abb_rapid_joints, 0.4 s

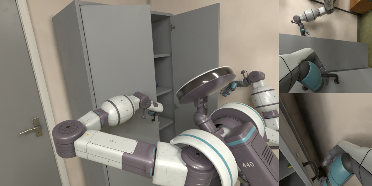R joints 8 53 95 113 87 -100 46, 347 -720 1094, 51 48 -72, 69 -72 1, 38, tips 21 29 153, 30 87 154, 5 88 154. L joints 140 37 -86 125 91 -38 -42, 606 -138 1047, 62 -37 -69, 51 86 0, 0, tips 19 -51 151, 25 -63 154, 6 -60 151. Torso joints 274. Camera -149 645 1480, 73 -64 -24, -68 -73 -9
T_ROB_R: MoveAbsJ [8.0,52.8,94.6,113.5,87.2,-99.7,45.6], vmax, fine, tool0;
T_ROB_R: g_MoveTo 38.2;
T_ROB_R: Set_thumb [21.3,28.7,153.2];
T_ROB_R: Set_index [29.8,86.9,154.3];
T_ROB_R: Set_middle [5.5,87.8,154.0];
T_ROB_L: MoveAbsJ [140.1,37.5,-86.5,124.7,90.6,-38.3,-42.3], vmax, fine, tool0;
T_ROB_L: g_MoveTo 0.0;
T_ROB_L: Set_thumb [18.9,-50.9,150.9];
T_ROB_L: Set_index [25.5,-62.9,154.1];
T_ROB_L: Set_middle [5.9,-60.3,150.7];
Set_torso [274.2];

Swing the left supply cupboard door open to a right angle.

T_ROB_R: MoveAbsJ [8.1,53.0,94.8,113.4,87.2,-99.8,45.7], vmax, fine, tool0;
T_ROB_R: g_MoveTo 37.9;
T_ROB_R: Set_thumb [21.2,29.2,153.2];
T_ROB_R: Set_index [29.8,87.0,154.0];
T_ROB_R: Set_middle [5.4,87.8,154.1];
T_ROB_L: MoveAbsJ [136.0,46.9,-79.4,132.1,111.4,-42.8,-64.9], vmax, fine, tool0;
T_ROB_L: Set_thumb [23.9,-72.9,141.9];
T_ROB_L: Set_index [29.1,-43.8,146.2];
T_ROB_L: Set_middle [6.0,-59.3,150.2];
Set_torso [272.1];
